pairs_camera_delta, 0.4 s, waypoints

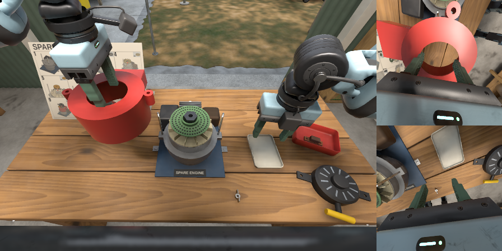R 219 24 438, 0 62 79, 99 13 -11, 60. L -184 -76 368, 0 62 79, -1 79 -62, 71. Base. Head 0 52. Camera 546, 0 -62 -79

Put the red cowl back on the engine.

R: position x=+108 y=+49 z=+11 rotation rx=-0.4 ry=+3.2 rz=+3.4 | L: position x=+111 y=-19 z=-3 rotation rx=+0.2 ry=+0.1 rz=-0.1 grip=+6 | base forward=+0 left=+0 turn_left=+0.0
